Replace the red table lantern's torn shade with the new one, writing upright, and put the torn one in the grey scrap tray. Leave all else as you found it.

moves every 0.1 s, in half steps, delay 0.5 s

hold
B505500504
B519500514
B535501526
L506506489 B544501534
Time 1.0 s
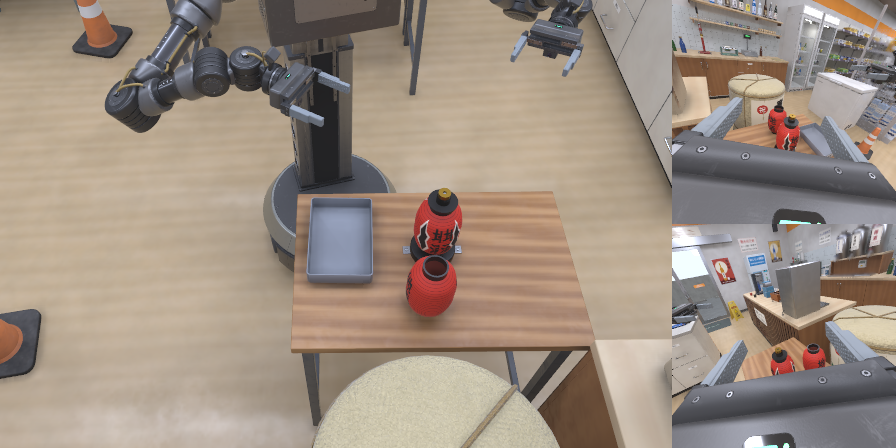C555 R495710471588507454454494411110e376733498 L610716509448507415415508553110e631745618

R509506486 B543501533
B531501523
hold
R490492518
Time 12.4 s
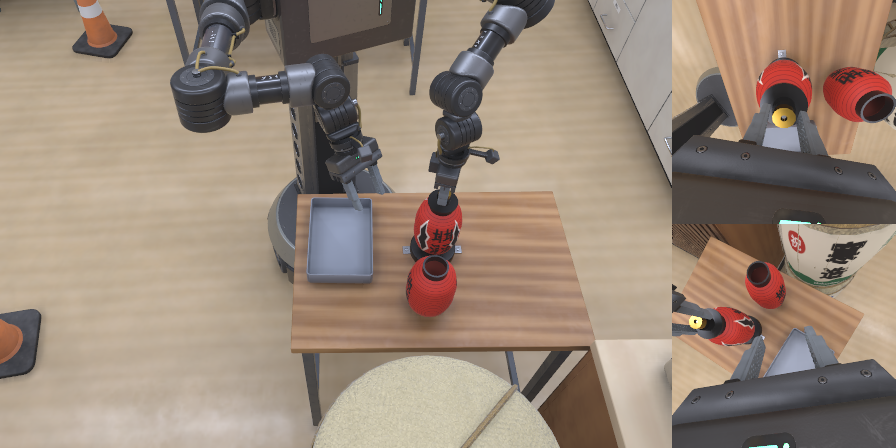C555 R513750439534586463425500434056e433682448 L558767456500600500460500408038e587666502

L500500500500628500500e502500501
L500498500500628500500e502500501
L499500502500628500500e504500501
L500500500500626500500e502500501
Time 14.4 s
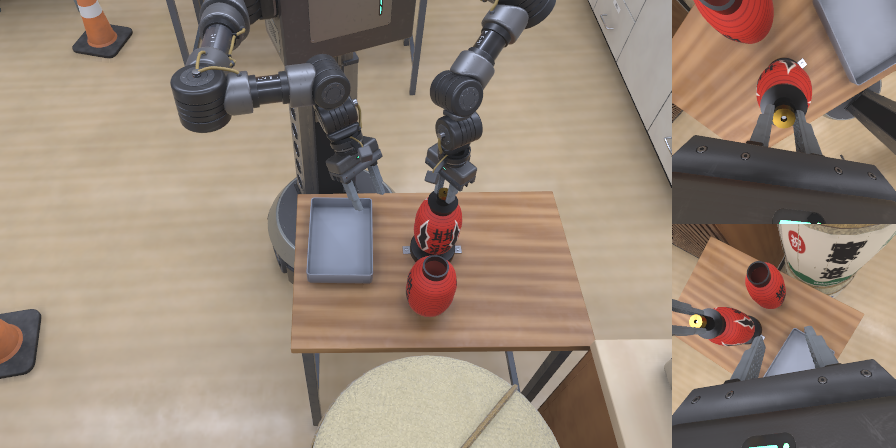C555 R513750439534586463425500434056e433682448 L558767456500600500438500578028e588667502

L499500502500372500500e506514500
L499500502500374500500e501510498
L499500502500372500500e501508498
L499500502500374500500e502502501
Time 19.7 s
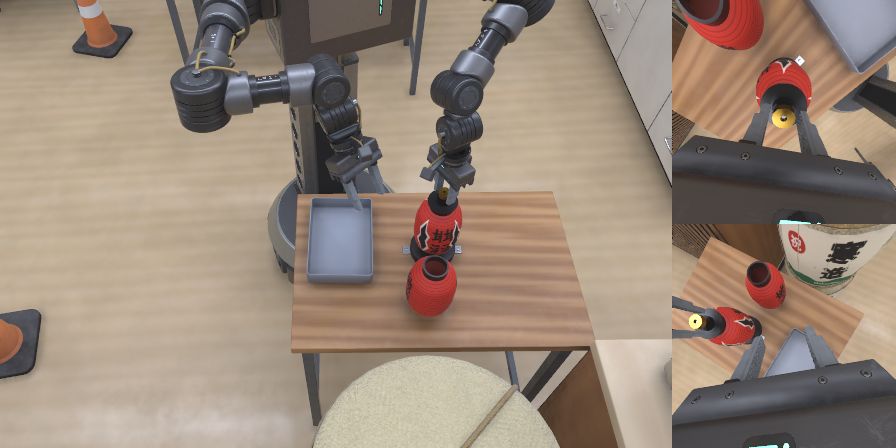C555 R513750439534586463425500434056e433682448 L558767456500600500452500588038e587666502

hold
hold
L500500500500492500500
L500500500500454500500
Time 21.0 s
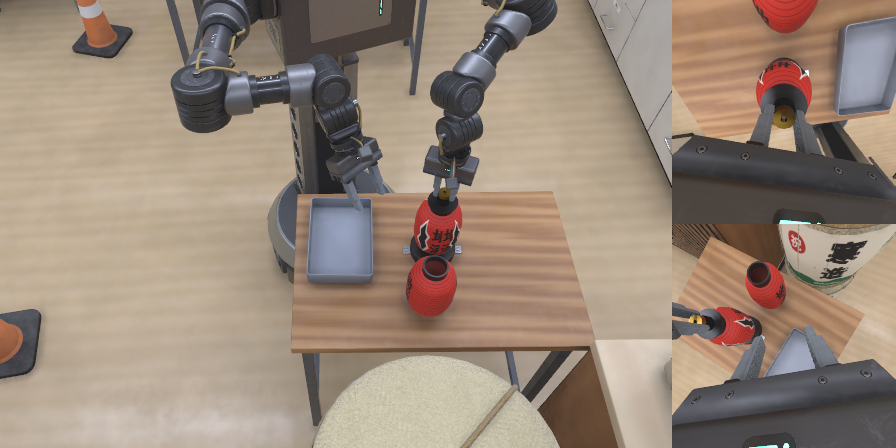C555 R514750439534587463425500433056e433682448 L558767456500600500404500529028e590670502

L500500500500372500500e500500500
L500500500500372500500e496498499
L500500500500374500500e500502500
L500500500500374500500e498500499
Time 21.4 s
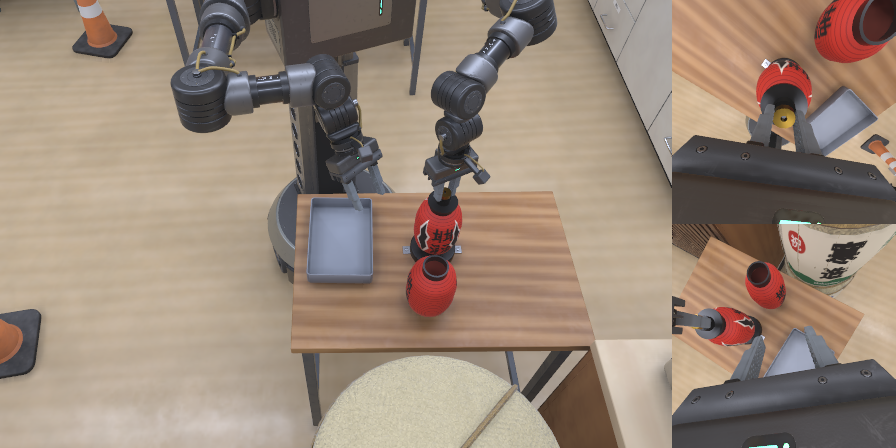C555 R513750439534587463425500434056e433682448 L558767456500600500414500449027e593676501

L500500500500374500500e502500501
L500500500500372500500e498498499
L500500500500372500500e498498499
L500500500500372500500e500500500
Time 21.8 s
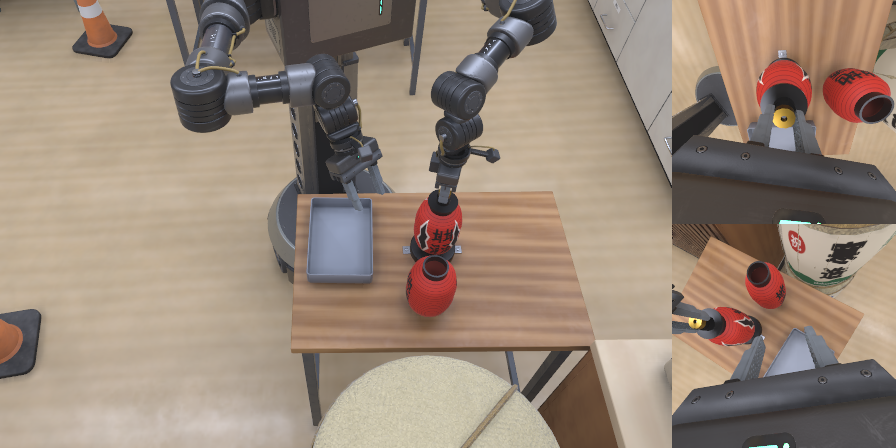C555 R513750439534586463425500434056e433682448 L558767456500600500471500404027e593676501

L500498500500374500500e502500501
L500498500500372500500e502502501
L500498500500374500500
L500498500500382500500
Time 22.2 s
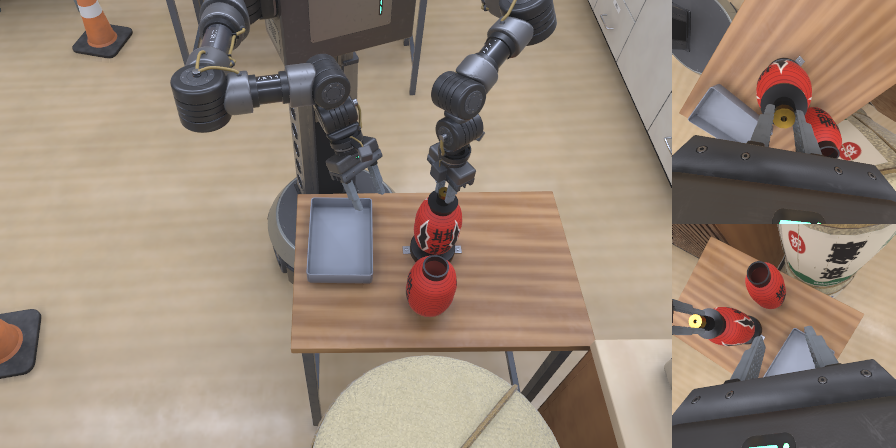C555 R513750439534586463425500433056e433682448 L558767456500600500560500420027e593676501

L500500500500420500500
L500500500500462500500
hold
hold
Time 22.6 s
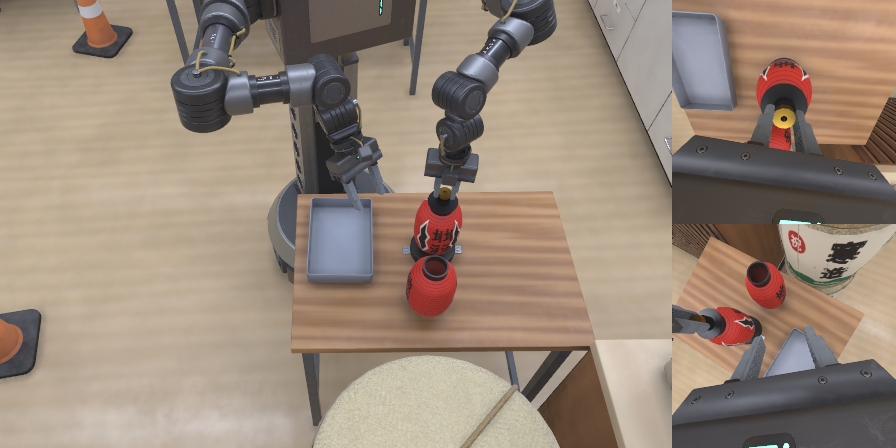C555 R513750439534587463425500434056e433682448 L558767456500600500600500491027e593676501

hold
L500500500500502500511
hold
hold
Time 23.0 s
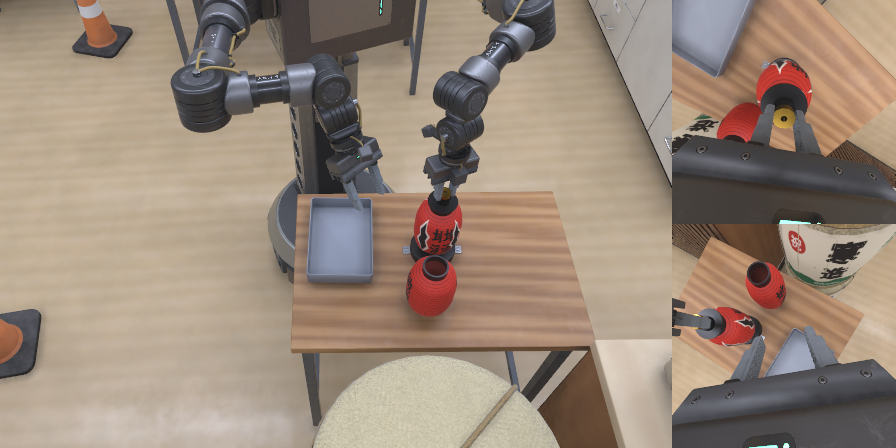C555 R514750439534586463425500433056e433682448 L558767456500600500593500536027e594680501

hold
L499500502500524500500
L499498502500568500500e490480499
L499498502500608500500
L500498500500626500500
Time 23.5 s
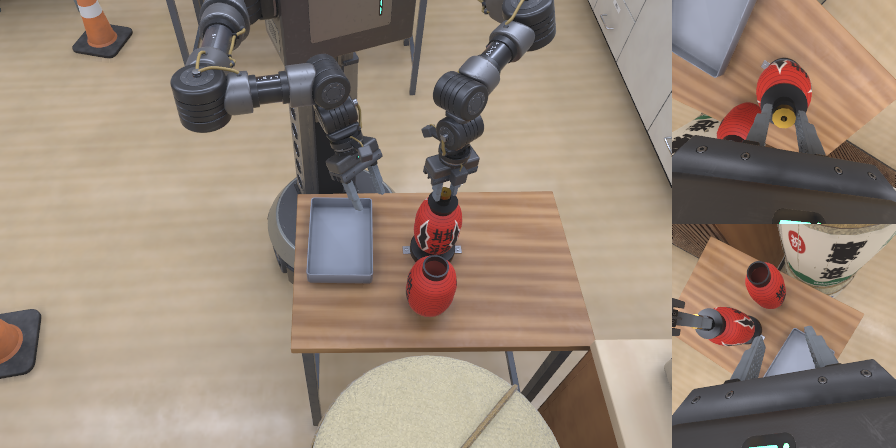C555 R513750439534586463425500434056e433682448 L558767456500600500593500536038e594680501

L500500500500626500500e487470502
L500500500500626500500
L500500500500626500500
L500500500500626500500e484468503
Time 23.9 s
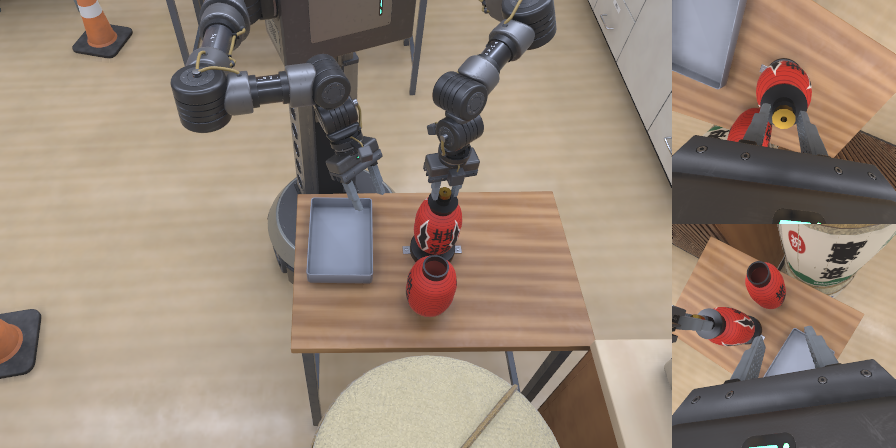C555 R514750439534587463425500434056e433682448 L558767456500600500599500510038e594679501

L500498500500626500500
L500498500500628500500
L497498501500628500500e493484502
L500500500499626502500
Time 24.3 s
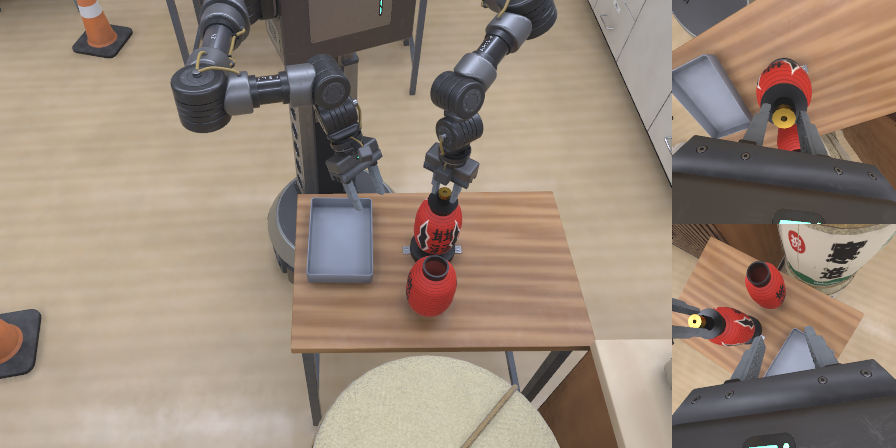C555 R513750439534587463425500434056e433682448 L558767456500600501581500441038e591673501

L500500500499626502500e503494503
L502500501500628500500e502502501
L500500500500626500500
L500500500500626500500e500500500
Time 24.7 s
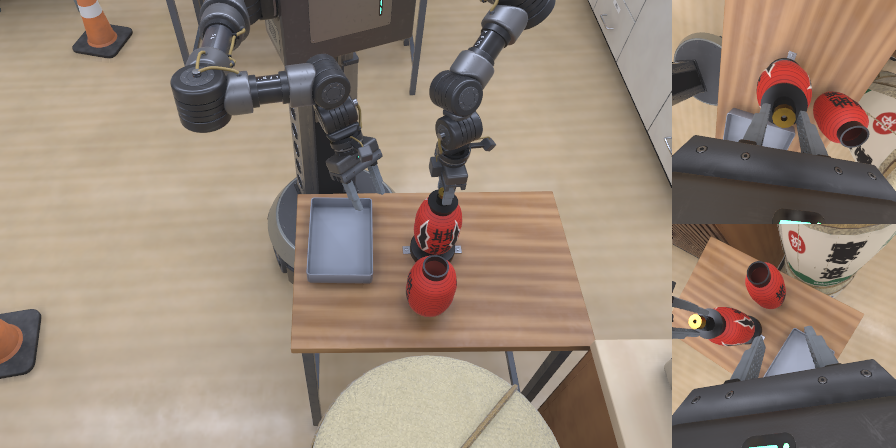C555 R513750439534586463425500434056e433682448 L558767456501600501510500401038e588667502

L500498500500628500500e504500501
L500500500500628500500
L500500500500628500500e502500501
L500500500500628500500e502500501
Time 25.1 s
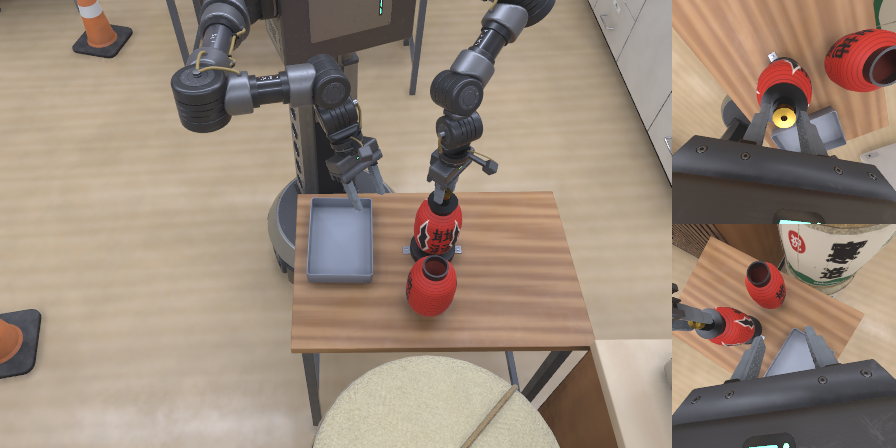C555 R513751439534587463425500434056e433682448 L558767456500600500434500425038e587666502

L497500501499626502500e504500501
L502500501500626500500e504500501
L500500500500602500500
L500500500500558500500
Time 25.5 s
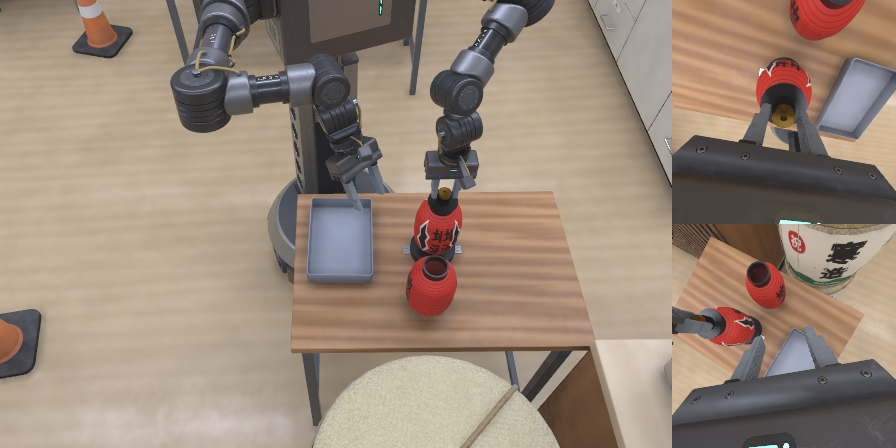C555 R513750439534586463425500434056e433682448 L558767456500600500400500510038e587666502

L500498500500520500500
hold
L500500500500500500462
hold
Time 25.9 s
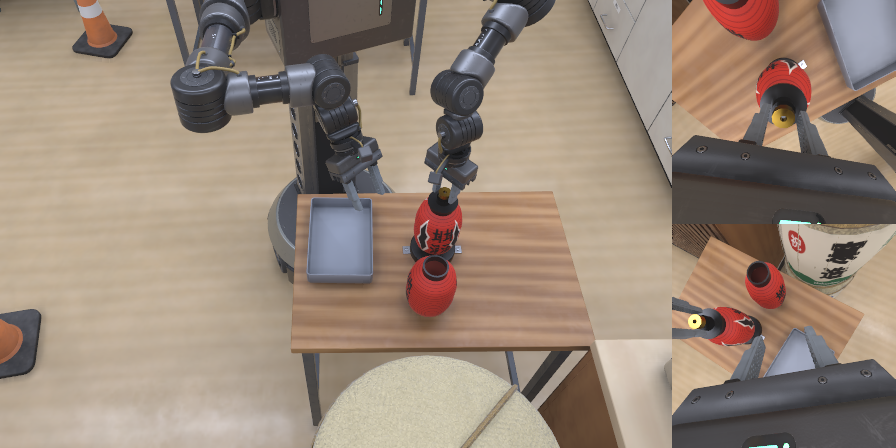C555 R513750439534586463425500434056e433682448 L558767456500600500439500580038e587665502

L500500500
hold
L500500500500474500500
L500500500500430500500
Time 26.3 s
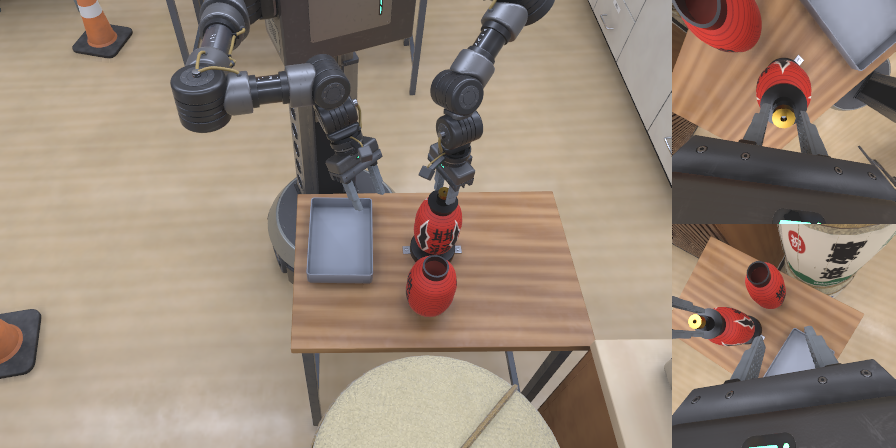C555 R513750439534586463425500434056e433682448 L558767456500600500453500588038e587665502

L500500500500392500500
L500500500500376500500
L499500502500372500500
L499500502500372500500
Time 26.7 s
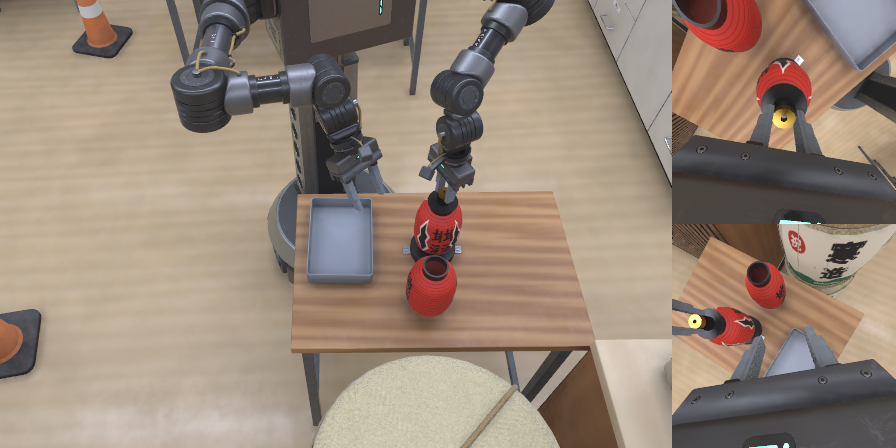C555 R513750439534587463425500434056e433682448 L558767456500600500453500588028e587665502

L499500502500372500500
L499500502500372500500
L499500502500374500500e504512499
L499500502500374500500
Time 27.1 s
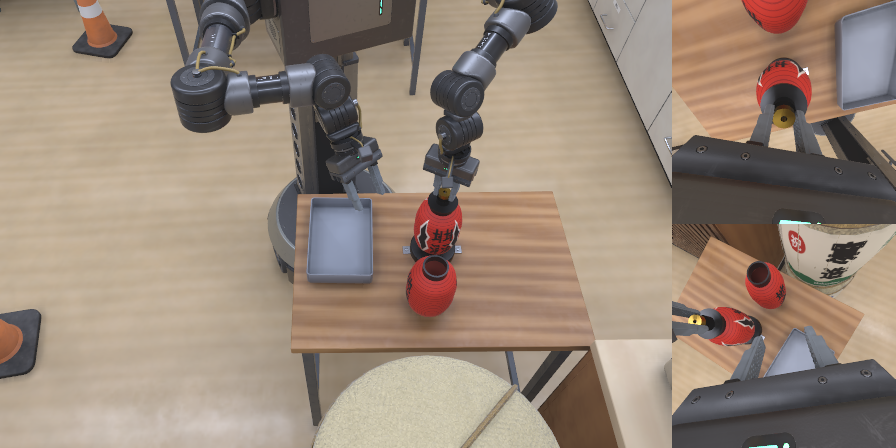C555 R513750439534587463425500433056e433682448 L558767456500600500408500539028e590669502

L499500502500374500500e496498499
L499498502500372500500e498500499
L499498502500372500500e497490501
L497496501500374500500e496498499
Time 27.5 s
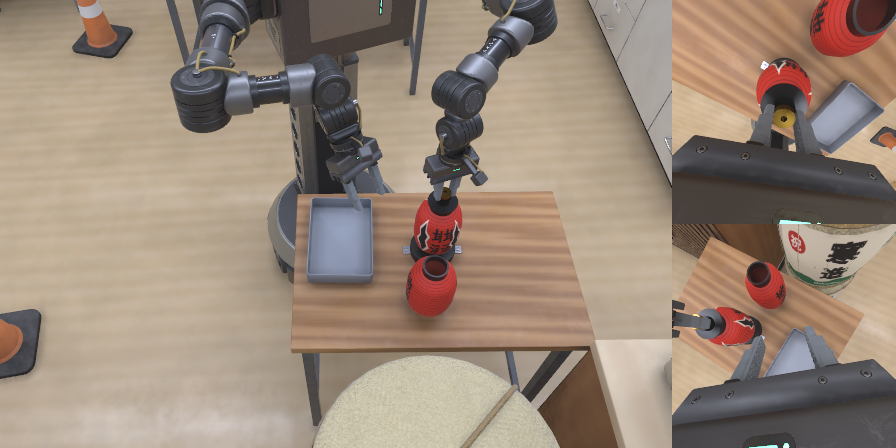C555 R513750439534587463425500434056e433682448 L558767456500600500410500457028e593676501

L497496501500372500500e496498499
L497496501500372500500e500500500
L498494499500372500500e498500499
L498494499500374500500e501492503
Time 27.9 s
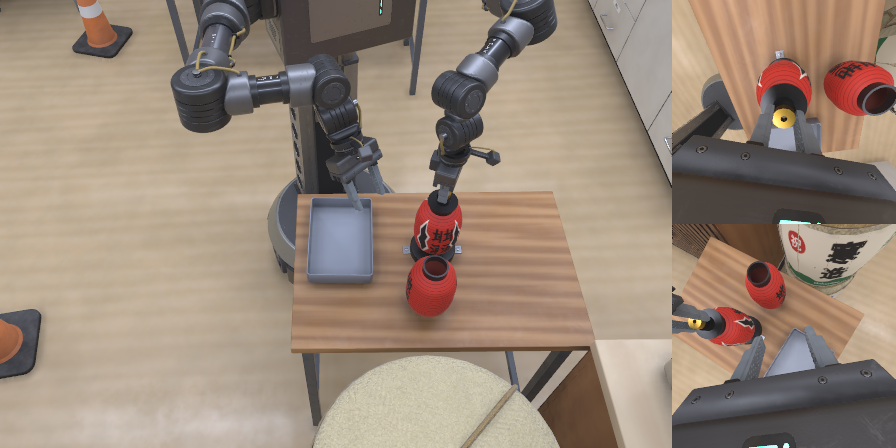C555 R513750439534587463425500434056e433682448 L558767456500600500461500408028e593676501

L498494499500374500500e501494503
L498492499500372500500e501492503
L498492499500372500500e504502501
L500492500498372499500e508512501
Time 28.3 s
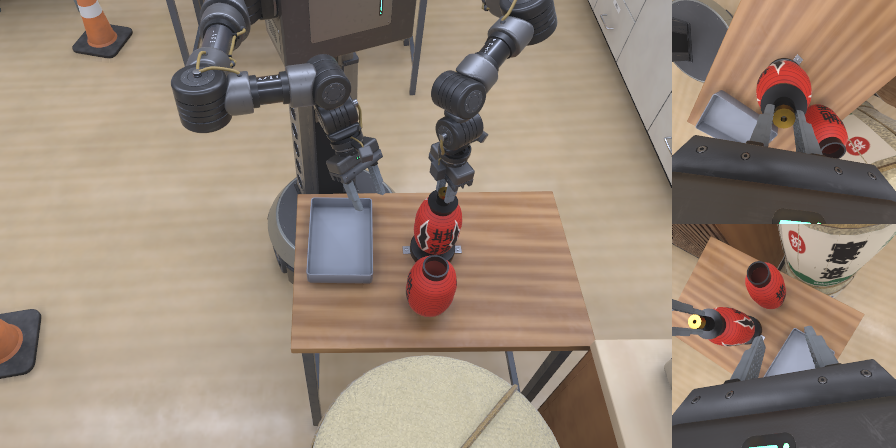C555 R514750439534587463425500433056e433682448 L558766456500600500552500414028e593676501

L499496502500398500500e507520498
L501500503500442500500
hold
hold
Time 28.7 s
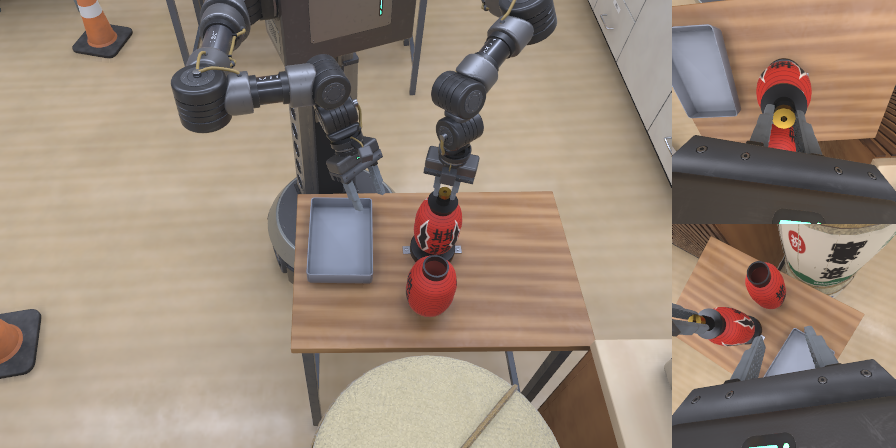C555 R514750439534587463425500433056e433682448 L558766456500600501598500480028e592676501

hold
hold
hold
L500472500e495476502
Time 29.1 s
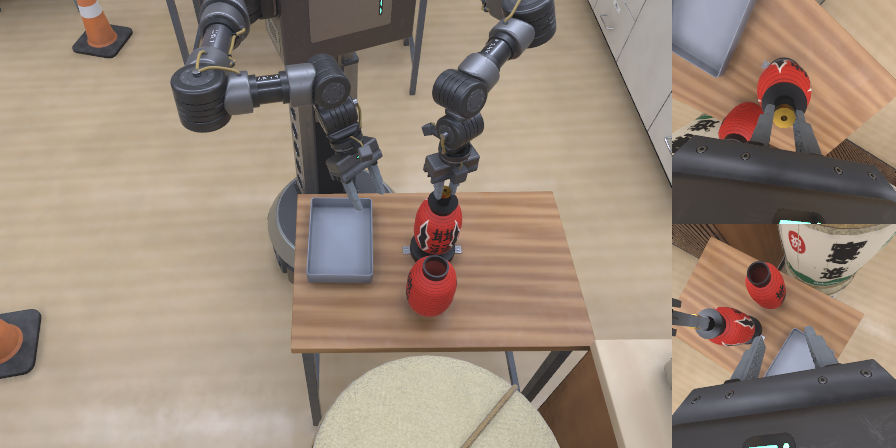C555 R513750439534587463425500433056e433682448 L558765456500600500593500536027e594678501

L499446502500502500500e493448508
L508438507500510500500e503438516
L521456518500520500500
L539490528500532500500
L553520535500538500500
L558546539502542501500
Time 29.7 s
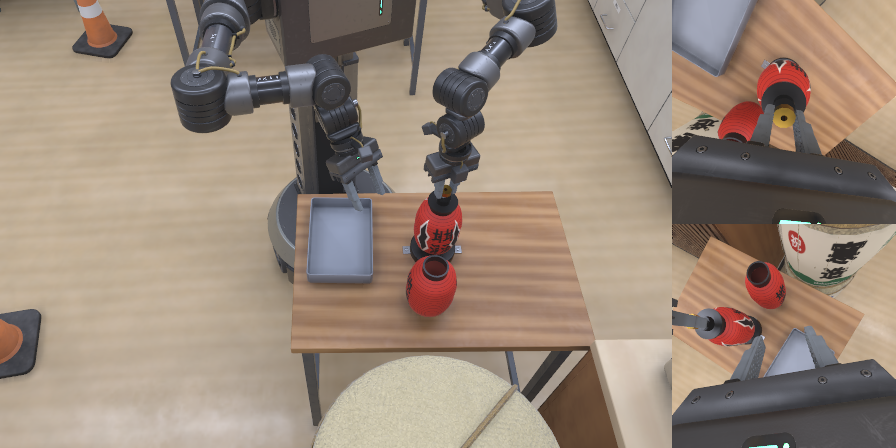C555 R514751439533587463425500434056e433682448 L558763455500600500593500536027e594677501

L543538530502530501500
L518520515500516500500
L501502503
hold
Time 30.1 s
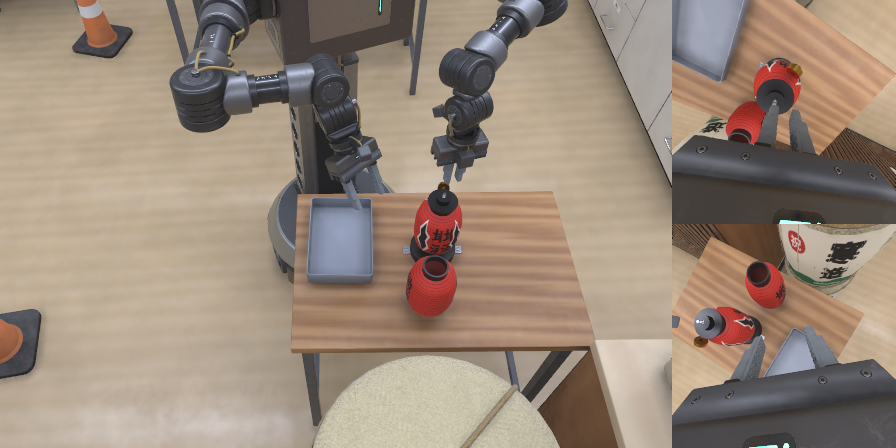C555 R513750439534586463425500434056e433682448 L563756459500600500598500522010e597668505

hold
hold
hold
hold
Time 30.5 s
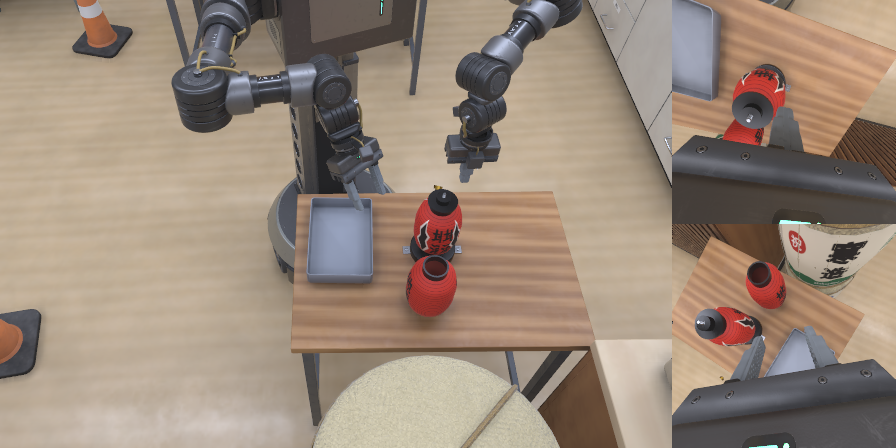C555 R514750439533587463425500433056e433682448 L570762464500600500600500505000e605671508

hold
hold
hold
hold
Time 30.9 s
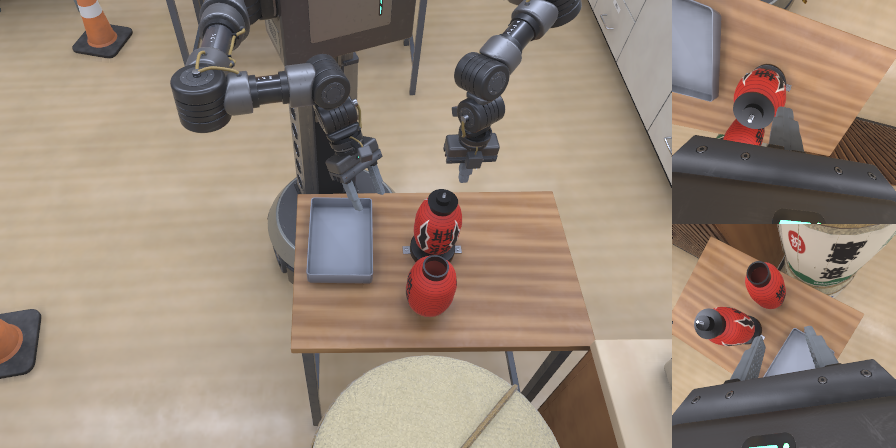C555 R513750439534587463425500434056e433682448 L569762464500600500600500505000e605671508

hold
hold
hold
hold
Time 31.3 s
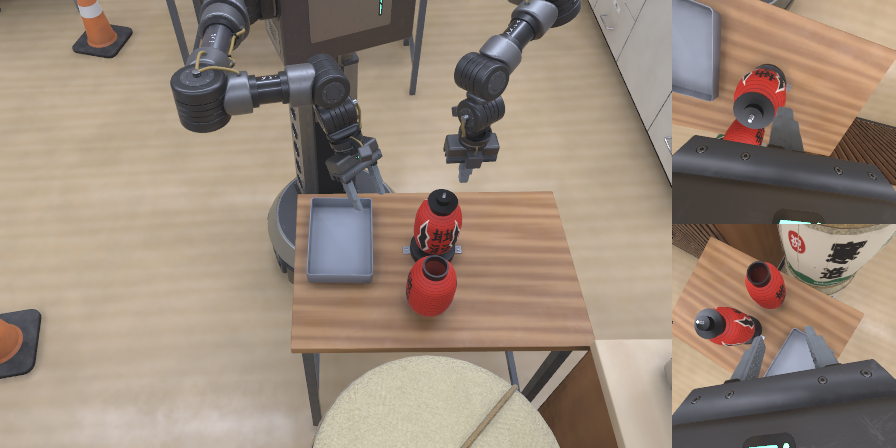C555 R513750439534586463425500434056e433682448 L569762464500600500600500505000e605671508

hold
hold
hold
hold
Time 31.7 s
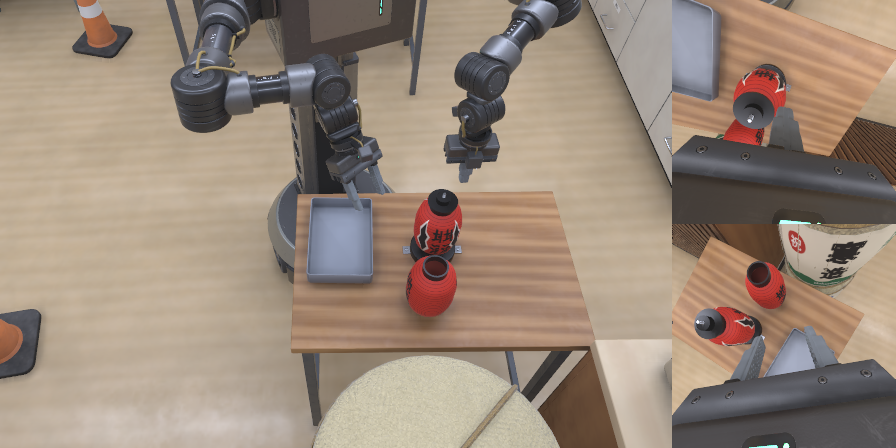C555 R513750439534586463425500434056e433682448 L569762464500600500600500505000e605671508

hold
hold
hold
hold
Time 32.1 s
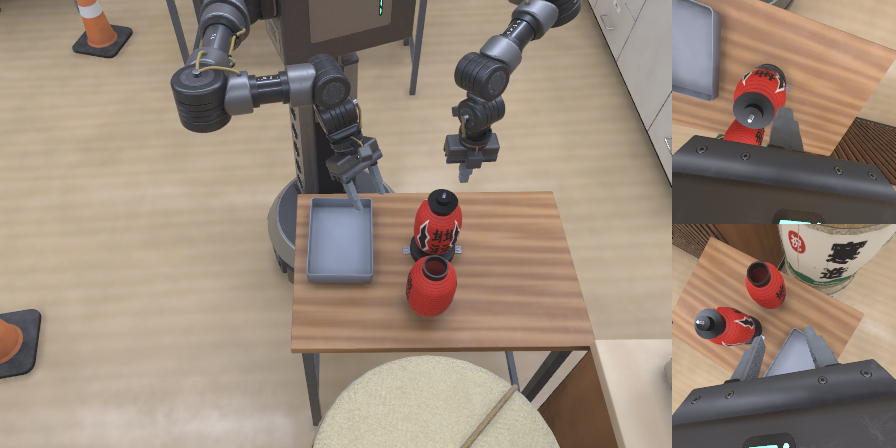C555 R513750439534586463425500434056e433682448 L569762464500600500600500505000e605671508

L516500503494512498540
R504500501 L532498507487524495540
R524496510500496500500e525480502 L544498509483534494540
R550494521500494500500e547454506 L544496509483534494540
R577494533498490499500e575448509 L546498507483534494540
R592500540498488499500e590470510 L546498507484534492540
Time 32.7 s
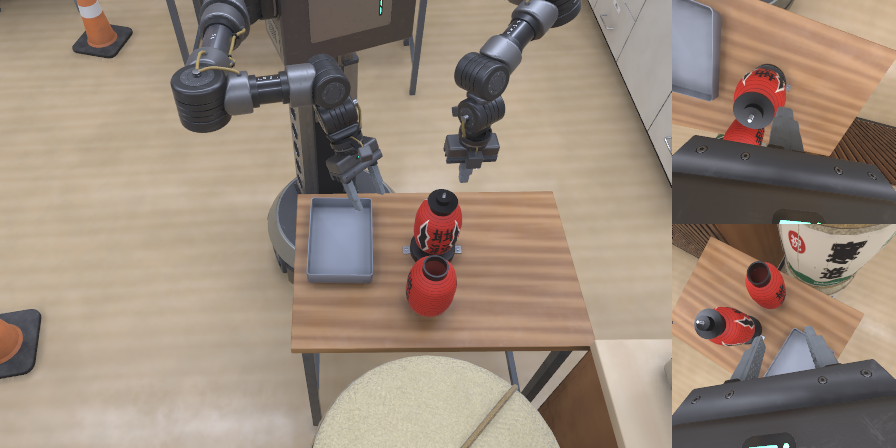C555 R513750439534586463425500434056e433682448 L569762464500600500600500505000e605671508

R601506545499486497500e598496510 L544502507482534490530
R601510545499486497490 L542504506482534490500
R601518543499486497500 L542508508483534488500
R598528542499486497500 L540510507485534488500
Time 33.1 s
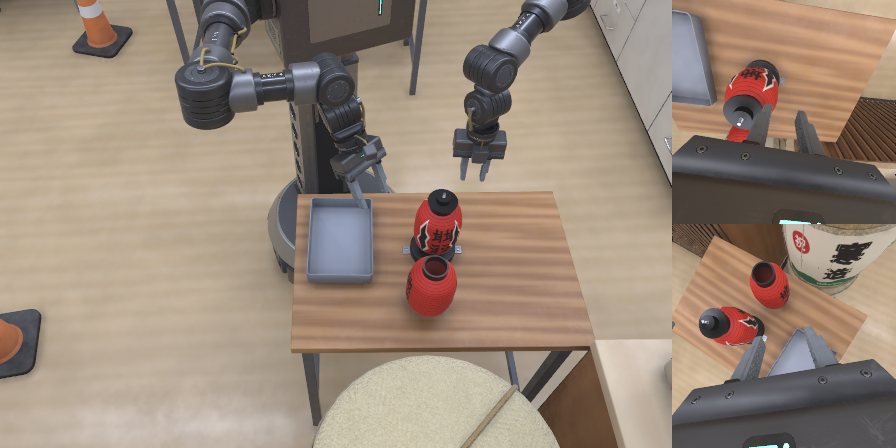C555 R517750441534587463427500432056e437679448 L576762465503600491599496486041e612669513

R593542536499488497500 L540514507486532487500
R582554526497488497500 L540516505484532486500
R559566512497490497500 L540516505484532484500
R536570500 L539516505485532482500e534512535
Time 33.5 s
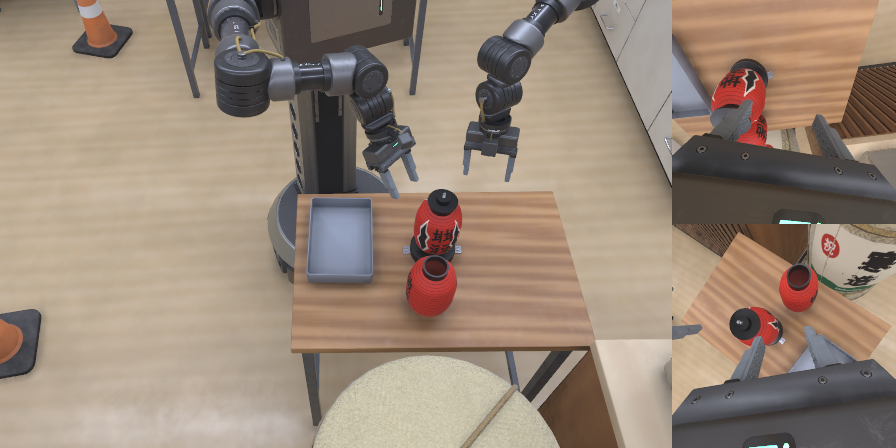C555 R536751449538586466433500426056e455676450 L585762466505598478593488465085e620668520

R518558491 L538516507485530482500e531512534
R507542492500498500500 L534514505486534480500
R504520495 L524508504496560469500
R500510500 L512504502505588455500e514516513
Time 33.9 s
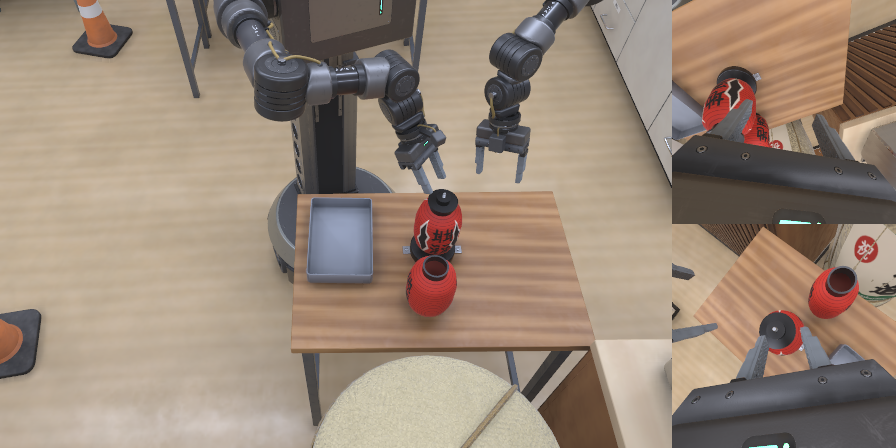C555 R554758456542585468439500421046e471682454 L592765468507594467582476448085e627670526

L502500501510606446500e503504503
L498500499513610443500
L498498499514612441500e500500500
L498498499513612443500
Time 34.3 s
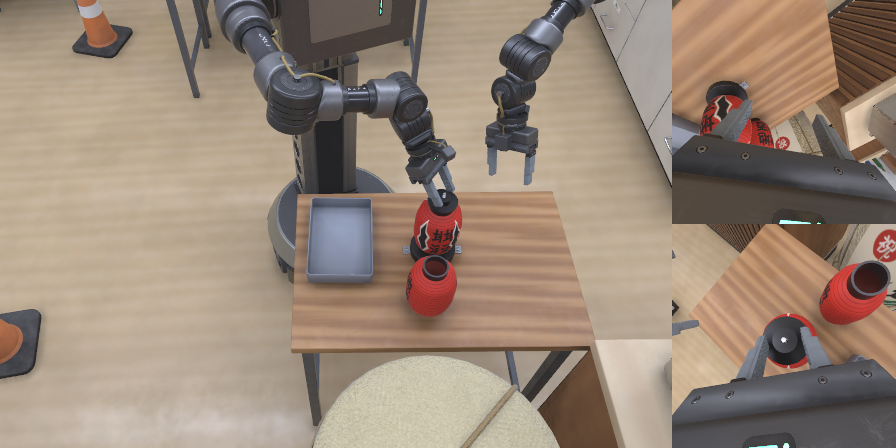C555 R559769455543585469441500419046e475692455 L599767468510590458568463437085e633673533

L500500500511610443500
L500500500511610443500
L500500500511610443500e502506501
L500500500513606445500
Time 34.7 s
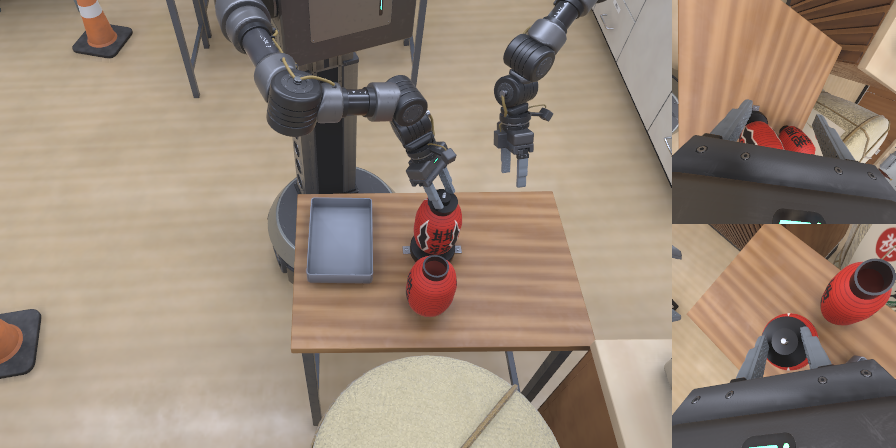C555 R559770455543585469442500419046e475693454 L601768469510588454501454411085e635674534

L500500500508570465500
L500500500503532484500
hold
hold
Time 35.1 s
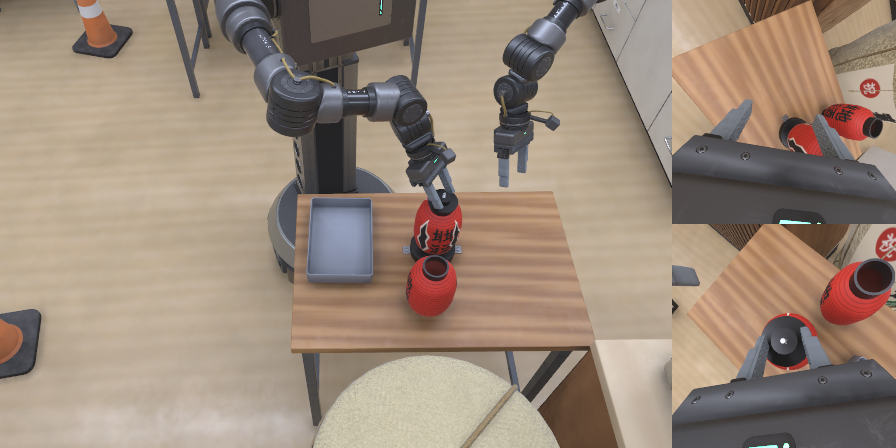C555 R559770455543585469442500419046e475693454 L601768469510588454435471429085e634674534

R500500500500500500460 L500500500500500500500
R500500500500500500460
R500500500500500500460
hold
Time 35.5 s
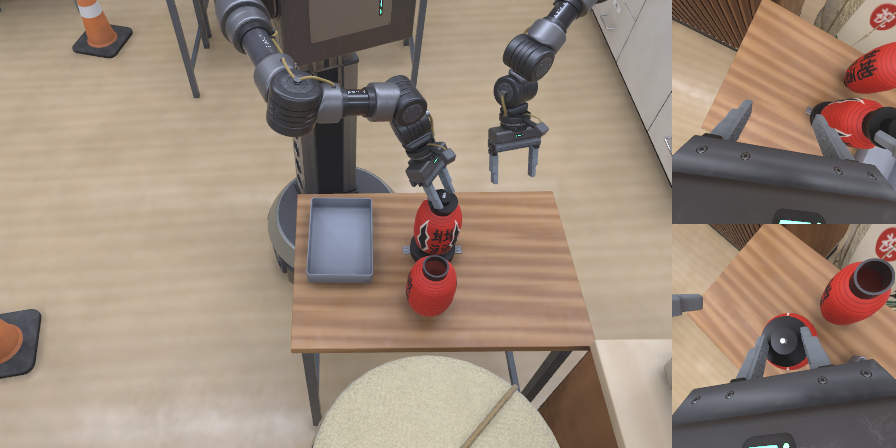C555 R559770455543585469442500419046e475692454 L601768469510588454403499477085e635674534

R500500500500500500467
hold
R500496500
R500470500
R500438500e499448502
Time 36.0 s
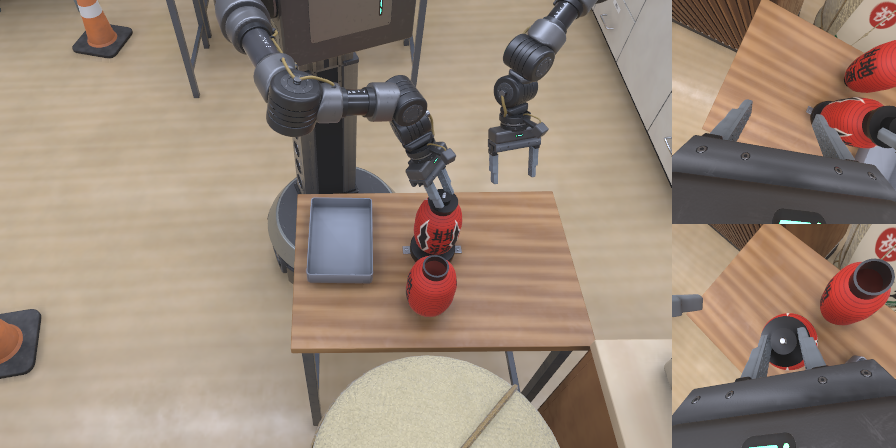C555 R559770455543585469442500419038e475692454 L601768469510588454402500478085e635674534

R500406500
R496394499500502500500
R482404490500506500500
R464432475502510501500
R438472453502514501500
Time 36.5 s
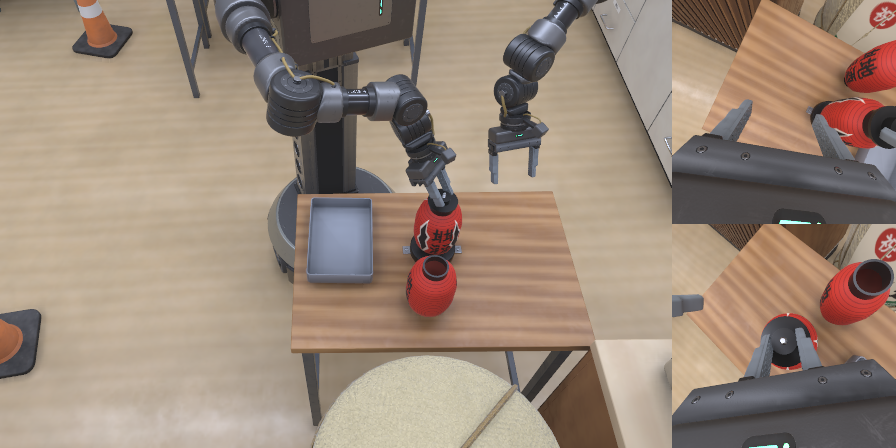C555 R559769455543585469442500419033e475691454 L601768469510588454402500478085e635674534

R417504435502516501500 L498500499
R404532429501518503500
R402546428501518503500
R405554431501518503500
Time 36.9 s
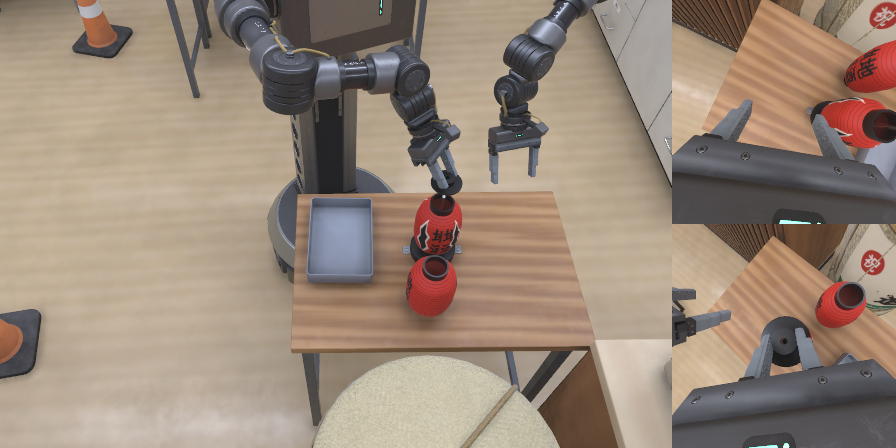C555 R558751454543584468441500420033e473678455 L601768469510588454402500478085e635674534

R408558435500518500500
R410564435500518500500e422540488
R412566436500518500500
R412570436499518502500
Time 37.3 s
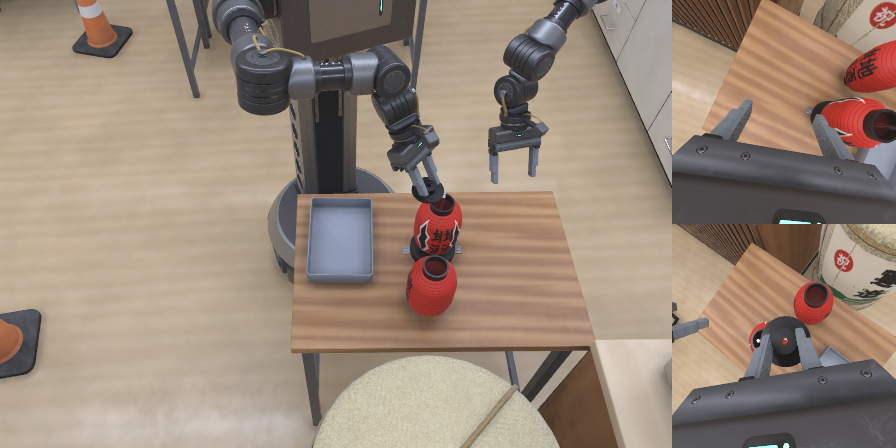C555 R547748446540585466434501425033e460677451 L601768469510588454402500478085e635674534

R415574439499520502500
R419576440500520500500
R421578441498518499500
R420584443498518499500
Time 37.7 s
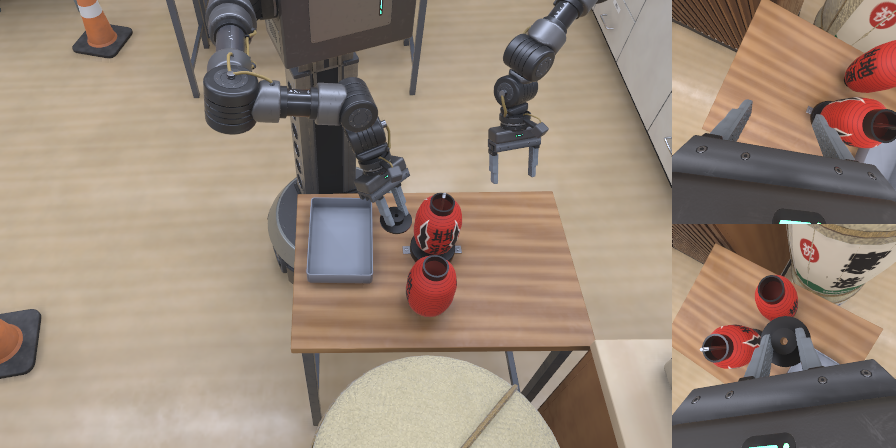C555 R527760431534586461425500434033e445685448 L601768469510588454402500478085e635674534

R423586446498518499500e457548508
R427590447498518499500
R432594451498518499500
R438600458498518499500
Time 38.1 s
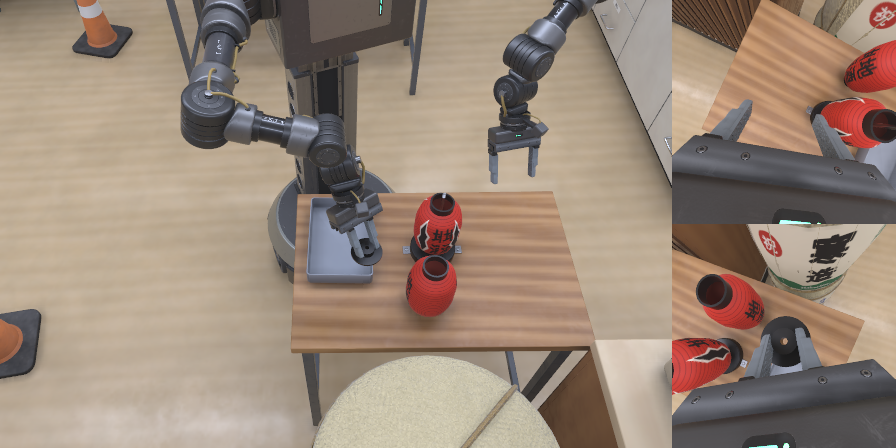C555 R511774419528586457417500444033e433694447 L601768469510588454402500478085e635674534

R447604463498518499500
R459604471496518499500
R475596481496516499500
R490576492
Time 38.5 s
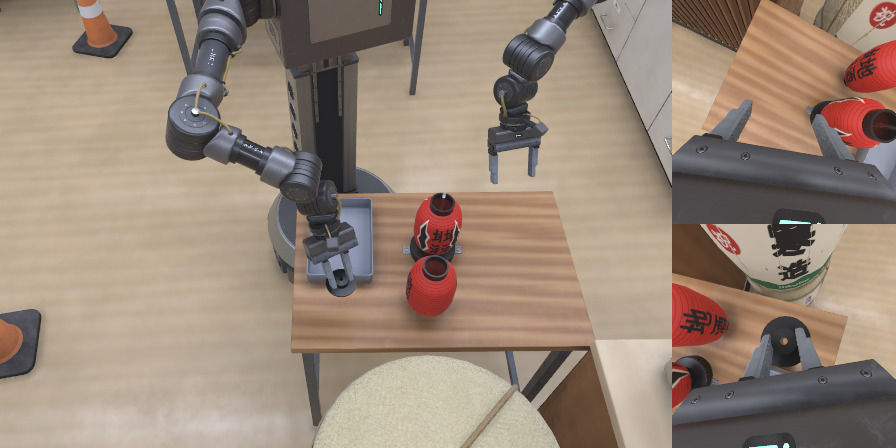C555 R496791408523585454411500455033e424704449 L601768469510588454402500478085e635674534

R498552499
R502526501
R502510501
hold
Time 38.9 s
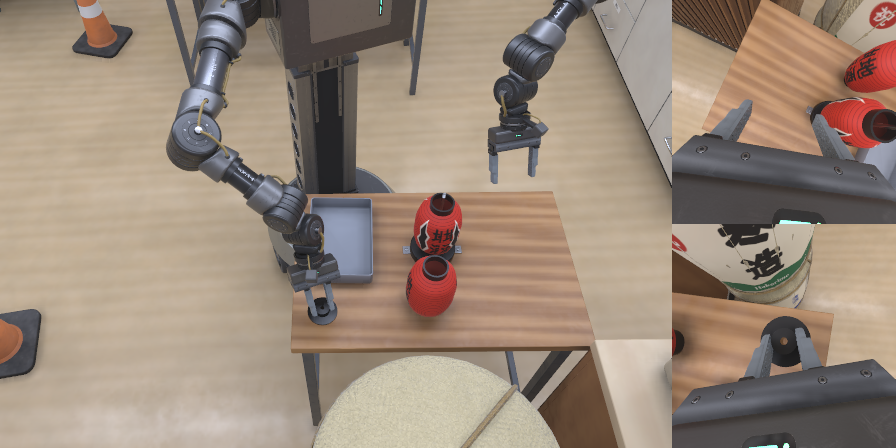C555 R485810400518585450406500465033e422716451 L601768469510588454402500478085e635674534

hold
R499502502500500500518
hold
hold
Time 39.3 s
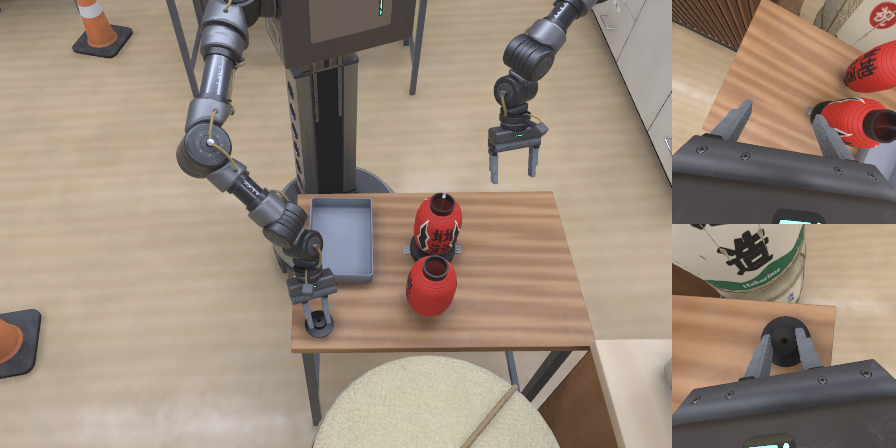C555 R484821399516584449405499469033e425724453 L601768469510588454402500478085e635674534

hold
hold
hold
R501486504
R498460512
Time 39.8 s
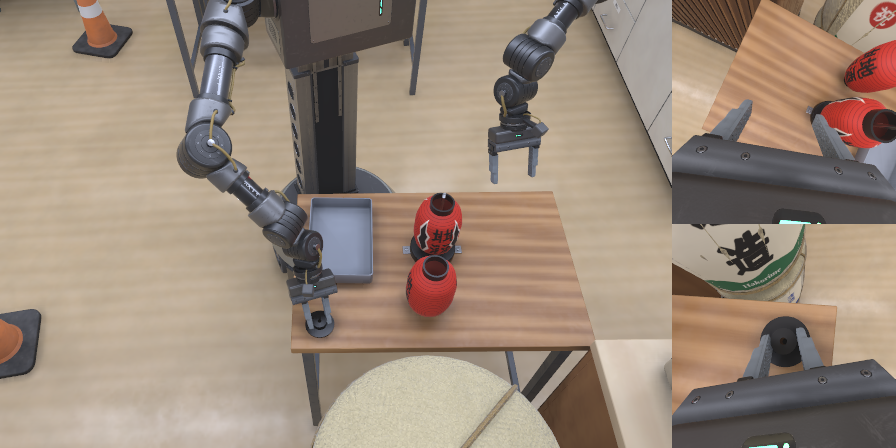C555 R484822399516584449405500469042e425724453 L601768469510588454402500478085e635674534

R503430522502496501500e474450489
R515408537504490501500e475436487
R532402547504484501500e486434487
R549404555504482501500e498438487
R558412558503482503535
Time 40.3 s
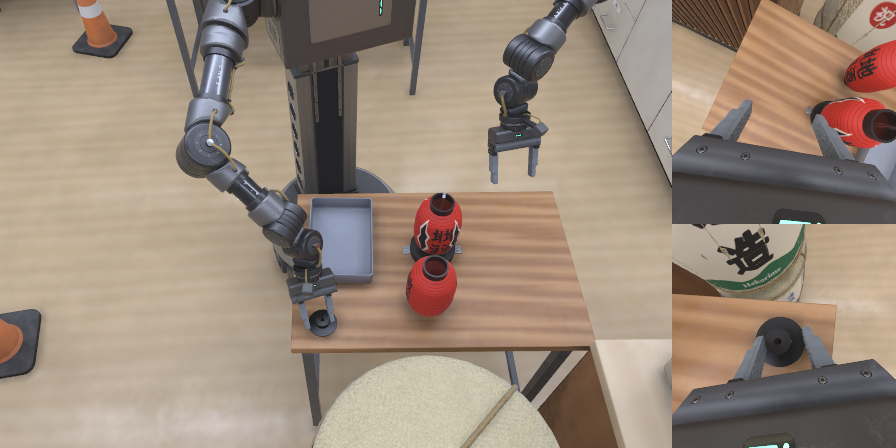C555 R484820400516584449405500469051e425724453 L601768469510588454402500478085e635674534

R566416559503482503500
R572420561503480503500
R576424562504480501500
R578428563504480501500
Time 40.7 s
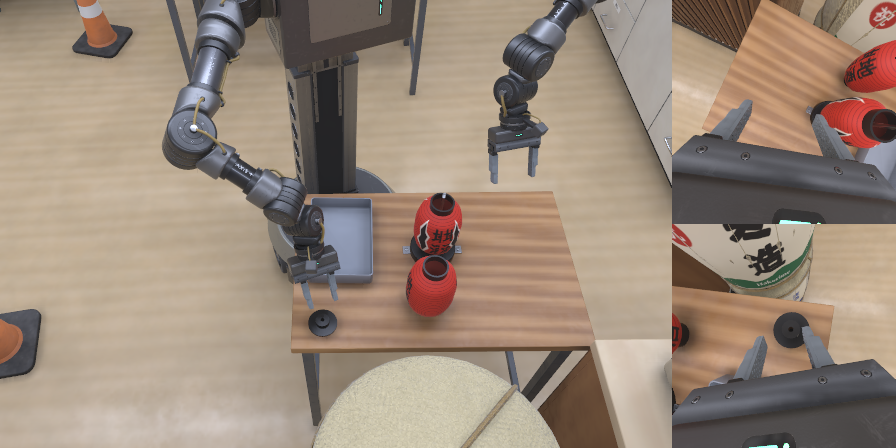C555 R486806406519585451407500464051e420713451 L601768469510588454402500478085e635674534

R580430563504482501500
R582432564501482503500e575450492
R583436565501482503500e581450498
R585440565502480501500e580456500
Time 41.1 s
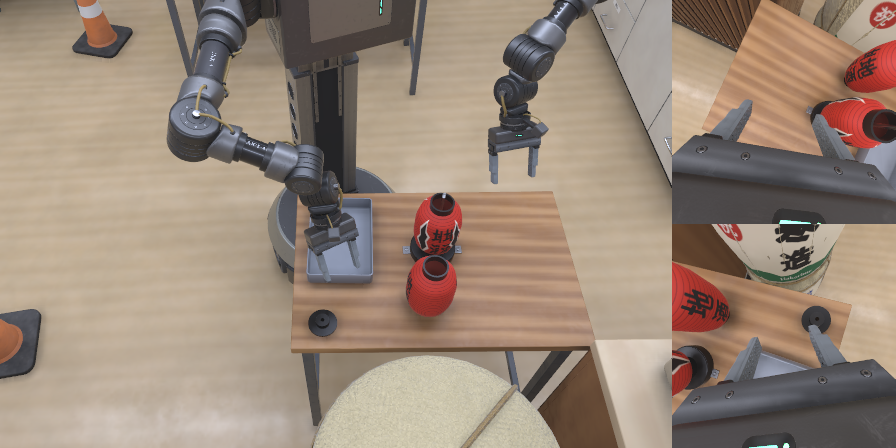C555 R500788419524586455413499451075e425704449 L601768469510588454402500478085e635674534

R588444564502480501500e580462507
R590448563502480501500e583462512
R592454564502482501500e583462516
R596462565502482501500
